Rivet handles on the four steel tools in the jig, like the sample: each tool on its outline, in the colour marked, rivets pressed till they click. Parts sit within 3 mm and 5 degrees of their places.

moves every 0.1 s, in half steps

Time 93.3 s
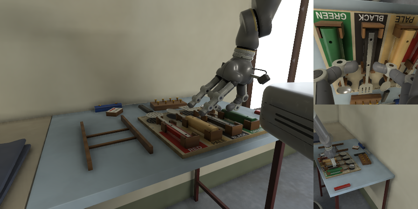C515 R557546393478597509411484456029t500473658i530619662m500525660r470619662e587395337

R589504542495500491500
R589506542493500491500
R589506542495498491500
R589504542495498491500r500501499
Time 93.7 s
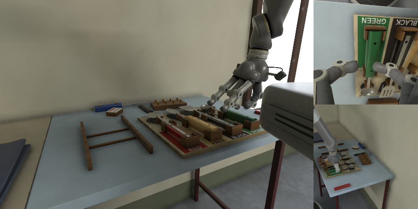C515 R577547402484599505411487456029t500473658i530624657m500525660r470624658e592397343

R590504540495500491500
R587504541495500491500
R587504541495500491500
R587506541495500491500
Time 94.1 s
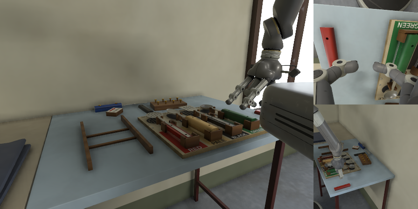C515 R597548411489599500411490456029t500473658i530624657m500525660r470625657e596401351

R585512540495500491500
R580518538496498494500
R557526525i500501500e516526536
R530530512501500498500
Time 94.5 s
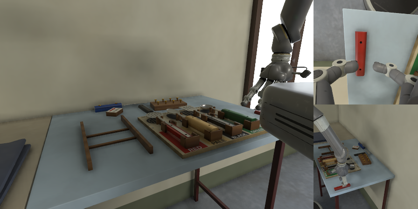C515 R614552419493600496411492455029t500473658i530624657m500525660r470625657e602407360

R510518506
hold
R500500500
hold
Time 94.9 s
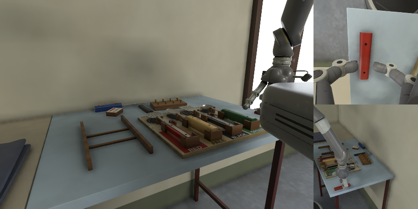C515 R615554420493600497411493455029t500473658i530625657m500525660r470625657e602409362

R500502500
R500514500
R498528499
R498530499
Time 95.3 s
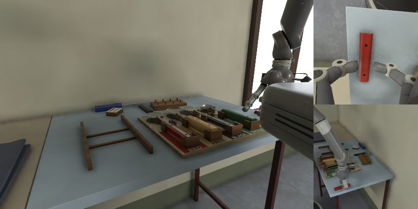C515 R615558420493600497411493455029t500473658i530625657m500525660r470625657e603410364

R501524498
hold
R500502500
hold
Rt500505500m500495500
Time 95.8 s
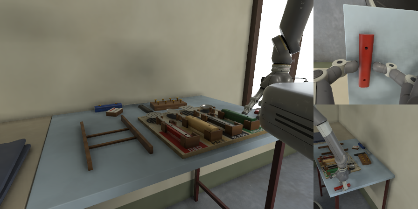C515 R615561419493600497411493455029t500473658i530625657m500525660r470625657e603412366

hold
Rm500495500
Rt500503500m500495500
Rt500498500m500499500
Rt500500499i500498502m500496498r500498502
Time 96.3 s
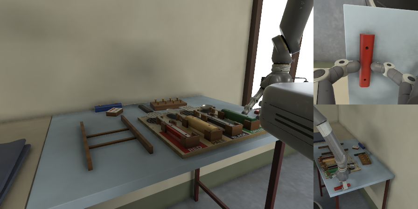C515 R615560419493600497411493455021t500476658i530625657m500521661r470625657e603412366

R500502500t500502498i500493506m500493496r500493506
Rt500504498m500493496
R500488500i500493506r500492506
R500468500t500505498i500492506m500492496r500492506
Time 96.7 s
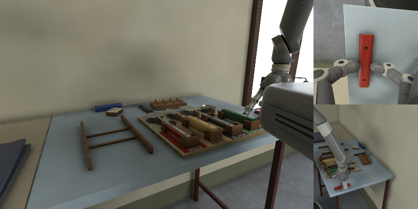C515 R615560419493600497411493455021t500476658i530618663m500520660r470618663e603411365

R488446493i500492506m500492497r500492506
R466432482i500492506r500492505
R440440472i500492505r500492505
R420462464i500495503r500492505
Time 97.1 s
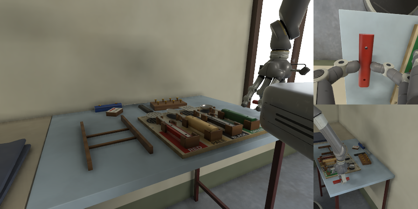C515 R608547416493600498411493455021t500476658i530609670m500520660r470608670e598403355

R412484456r500492505
R408494455i500496502r500492504
R407498457
R407500457i500495502
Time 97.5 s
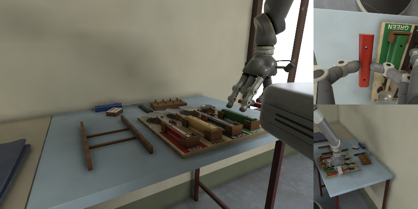C515 R587545406494600497411493455021t500476658i530603673m500520660r470598675e591398346

R408500455i500496502r500496501
R406498454i500496502
R408498455i500495502
R408498455499502502500
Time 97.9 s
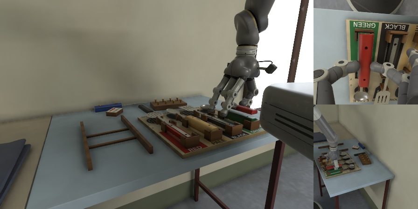C515 R567544396494600497411494455021t500476658i530598675m500519660r470594676e584396340

R408498455
R407498457e466498482
R407498457
R408498455
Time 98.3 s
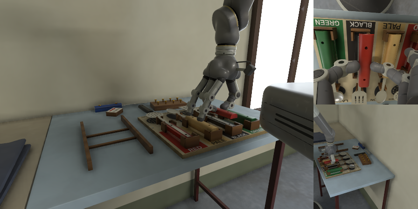C515 R546544386494600497410493456021t500476658i530595676m500519660r470594676e577395336

R408500455
R407500457
R409500457
R412504456
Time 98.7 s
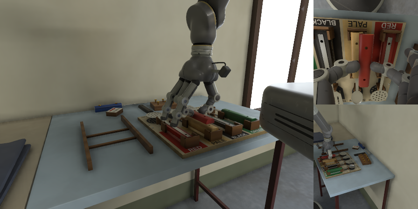C515 R525544376494600497410493456021t500476658i530595676m500519660r470594676e570396334

R426512464
R451522476
R475520488
R493510497
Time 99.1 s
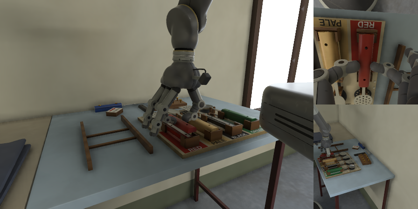C515 R513548370494600497410493456021t500476658i530595676m500520660r470594676e563399336

R500502500500500500500
hold
hold
R502508501
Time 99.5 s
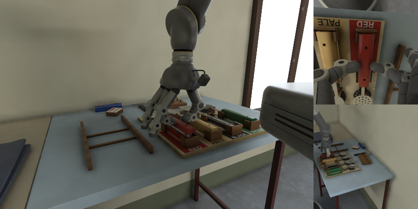C515 R513548370494600497410493456021t500476658i530595676m500520660r470594676e562399337

R502514501
R502516501
R502512501
R502508501
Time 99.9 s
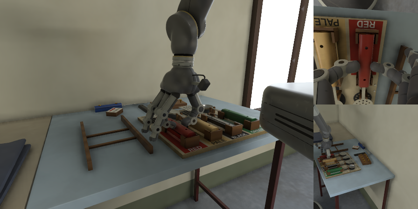C515 R514551370494600497410493456021t500476658i530595676m500520661r470594676e561400339

R504506501
hold
hold
Rt500503499i500499500m500493497
R502498501t500501499i500499500m500497499
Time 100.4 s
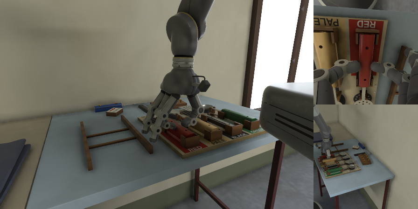C515 R514552370494600497410493456021t500476658i530595676m500520661r470594676e561400339

Rt500499500i500501500m500501500
R502494501t500497500i500501500m500502500
R499478508t500496500m500504500
R494464521i500507497m500505500r500507497
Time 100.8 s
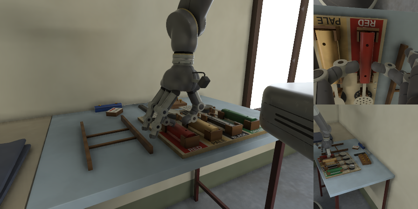C515 R513549372494600497410493456026t500474657i530596676m500523661r470594676e562399338

R482472551499500502500i500517491m500503499r500516492
R471486583i500517490r500521488
R465500598499500502500i500515490r500519488
R465504598499500504500i500513490r500514490e476534555
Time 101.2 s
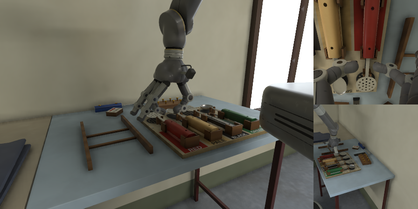C515 R507546390492600496411491456029t500473657i530615665m500525660r470617663e561403345

R467504594499502504500t500500501i500511491r500509493
R466506596499502504500r500506495
R468506597
R468506597500500504500
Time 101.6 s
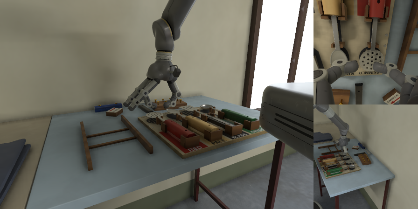C515 R499547411490599495410489457029t500473658i530624658m500525660r470624658e556412358

R466506596500502504500i500501499
R466506596500502504500
R465512594
R469518584500500504500
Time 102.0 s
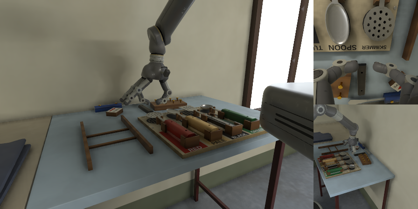C515 R492549432488599494410487458029t500473658i530624657m500525660r470624657e552425370

R479526563
R488528536
R495518513
hold
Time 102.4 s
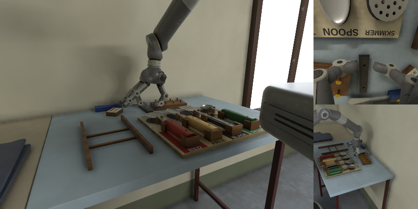C515 R489554440487599494410486458029t500473658i530624657m500525660r470624657e550434377

R501500498
hold
R498502499
R498516499
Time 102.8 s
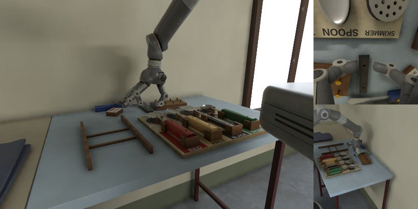C515 R489555439487599494410486458029t500473658i530624657m500525660r470624657e550434377

R500530500e488516504
R500530500
R500520500
R502510501
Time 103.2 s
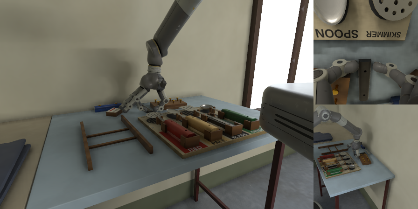C515 R489560439487599494410486458029t500473658i530624657m500525660r470624657e548437378

hold
hold
Rt500504500m500496500
R500500500t500505500m500495500
Rm500495500
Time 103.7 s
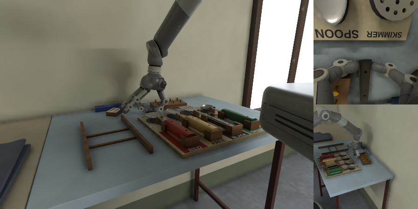C515 R489561440487599494410485458024t500475658i530624657m500522660r470624657e548437378

Rt500504500m500495500
Rt500498500m500499500
Rt500500498i500499501m500497498r500499501
Rt500502498i500494505m500494497r500495504
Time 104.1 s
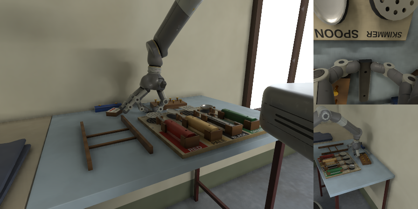C515 R489561440487599494410486458021t500476658i530624657m500520660r470624658e548437378

Rt500504498i500493506m500493497r500493506
R501500498i500492506m500493497r500493506
R504500491t500505498i500492506m500492497r500492506
R509498484i500492506r500492506
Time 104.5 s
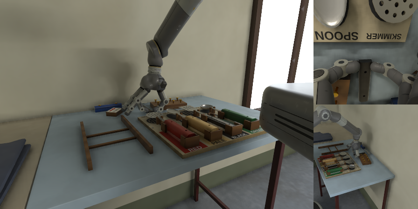C515 R490561438487599494410486458021t500476658i530614665m500520660r470614665e548437378

R512498475i500492505r500492506
R514500471i500492505r500492505
R514500475i500492505r500494504
R512500481i500492505r500497502
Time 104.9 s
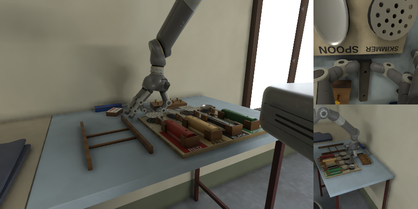C515 R493561433487599494410485458021t500476658i530605671m500520660r470606671e550432375

R506500490i500492504r500497502
Ri500492504r500498501
hold
hold
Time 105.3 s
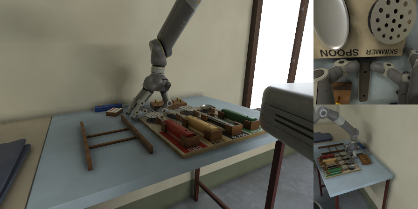C515 R493561432487599494410486458021t500476658i530596676m500520660r470604672e550431375

R500498500t500503499i500499500m500496498
Rt500499500i500502499m500499500
R500496500t500498500m500502500
R499496504t500497500m500503500
R491496522499500504500t500497500i500510495m500505500r500507496
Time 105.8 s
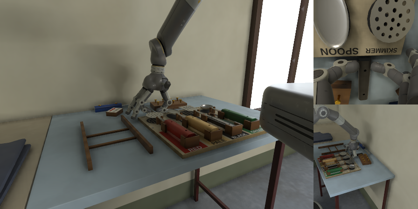C515 R492560433486599494411485458024t500474658i530598675m500522660r470604672e550431375

R483498538496500505500i500516490m500504500r500513491
R484504535t500499500i500516490r500515489
R489506522i500515490r500510492
R496504509i500510493r500509493
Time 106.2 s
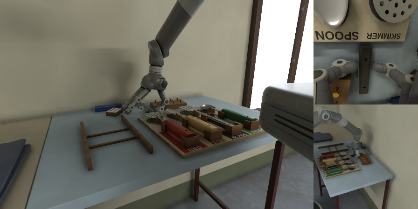C515 R489560439485599492411483458029t500472658i530618663m500525660r470618663e550437379

Ri500508493r500508493
R500500500i500505496r500505496
Rt500505500i500504496m500495500r500503497
hold
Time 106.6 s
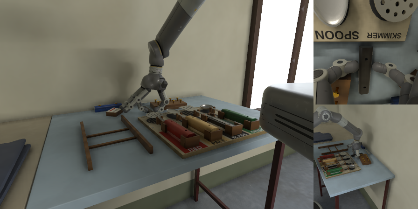C515 R490561439485599492411483458025t500474658i530624658m500523660r470623659e550437379

Rt500505500m500495500
Rt500503500m500495500
Rt500499500i500504496m500498499
Rt500501498i500503498m500494496r500501499
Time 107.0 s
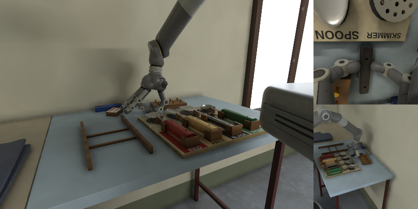C515 R489560439485599492411483458021t500476658i530619662m500520661r470621660e550437379

Rt500504497i500499501m500490495r500497502
Rt500506497i500495504m500490495r500494505
R500496500t500507497i500491507m500489495r500493505
R503476499i500491507r500495504
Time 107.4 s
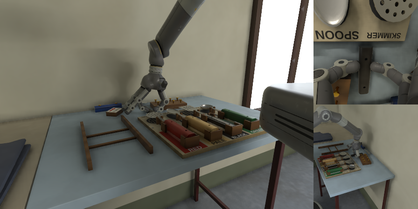C515 R490560439485599492411483458021t500476658i530614666m500520660r470613667e550437379

R509456493i500493505r500496503
R530444473499500502500r500494504
R553446454r500497502
R571462440499500502500i500497502
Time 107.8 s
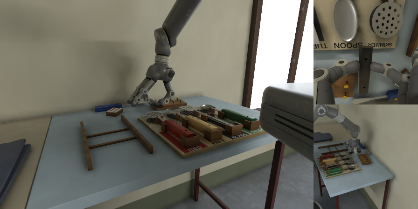C515 R498549432483598493411482458021t500476658i530609670m500520660r470608670e556426373

R579480432r500498501
R579492430497498501500
R581494431497498501500
R582496429r500497502
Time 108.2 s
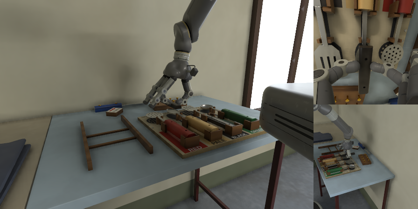C515 R516547416482598492412480458021t500476658i530606671m500520660r470605672e568412364

R582494429497500501500e541456456
R581494431e539460455
R580496433497498501500r500500499e542464454
R581496431497498501500
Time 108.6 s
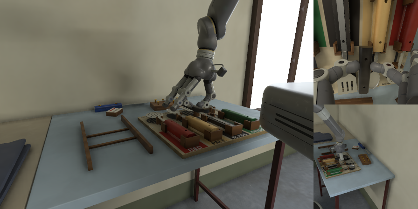C515 R534546401481598491412479457021t500476658i530606671m500520660r470603673e578403353

R579496430r500499500
R579498430497500501500r500495502
R575502435r500494503
R556512451
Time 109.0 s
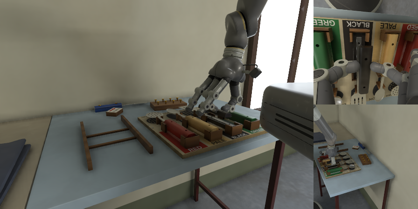C515 R551546386479597491412478457021t500476658i530606671m500520660r470598675e586397342

R533520470t500508496r500495502
R516514487
hold
R500500500
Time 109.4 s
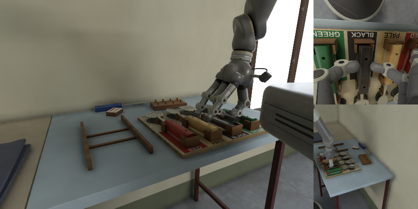C515 R554548383480597490412478457021t500476658i530606671m500520660r470594676e587397342

hold
R500500500
hold
R500504500
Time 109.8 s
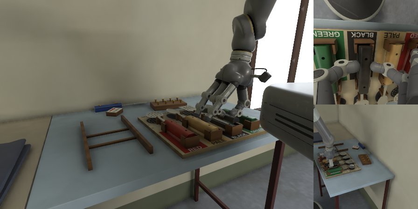C515 R554548383480597490412478457021t500476658i530606671m500520660r470594676e587397342

R500512500
R500516500
R500516500
R502512501
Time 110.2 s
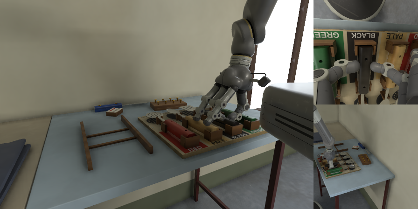C515 R554552383480597490412478457021t500476658i530606671m500520660r470594676e587398345

hold
R502504501
hold
hold
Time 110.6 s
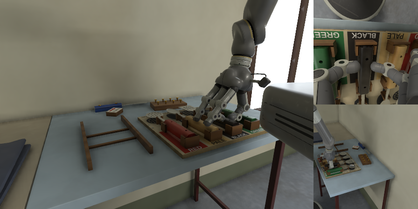C515 R554552384480597490412478457021t500477657i530606671m500521661r470595676e587398346

R502502501t500505498m500491496
R502500501t500502499m500497499r500499500
Rt500499500m500501500r500499500
R501496503t500501500i500518486m500497499r500529481
R499478508t500504499i500515489m500493497r500526485
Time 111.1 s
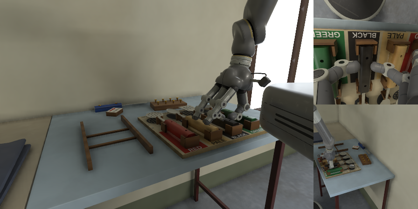C515 R554551384480597490412478457019t500477657i530615666m500520660r470609668e588398346

R493462519500498500500t500506498i500508494m500490495r500513493
R483468549t500507498i500496503m500490495r500492505
R472484581501496498500t500500501i500505495m500504502r500505496
R468496597501494496500r500509493
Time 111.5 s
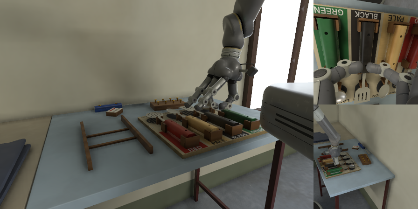C515 R550545397481598490413479455009t500481657i530619661m500514658r470614666e586399347

R468498597502494494500
R469498595502494494500e472532554
R468500597504496495500r500505496e470534553
R466502596504494495500e473536552
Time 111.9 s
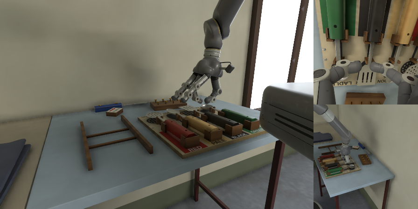C515 R543545419486599491415483451016t500479657i530624657m500518660r470622659e581406359

R467500594503494497500e474540550
R469500595505494498500r500503497
R469500595506494496500
R469500595504494495500r500503497
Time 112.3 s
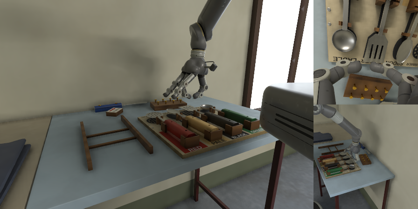C515 R535545440489599492417487446016t500479657i530625657m500519660r470622659e575416371

R469500595504494495500
R469502595506494496500
R469502595505494498500
R469504595505496498500
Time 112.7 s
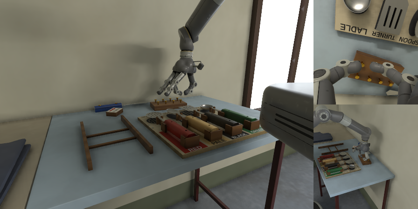C515 R529545462492600494419490442016t500479658i530625657m500519660r470622659e569431383

R471508590503496497500
R478514567
R486520542
R494514519504500501500
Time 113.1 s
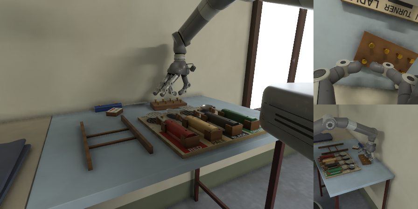C515 R524549474494600494420491441016t500479658i530625657m500519660r470622659e563448391

hold
hold
hold
R498510499
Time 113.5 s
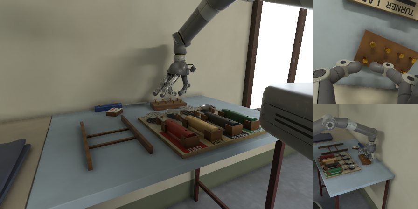C515 R524549475493600495420492441016t500479658i530625657m500519660r470622659e564448391

R497520501
R497518501
R500508500
hold
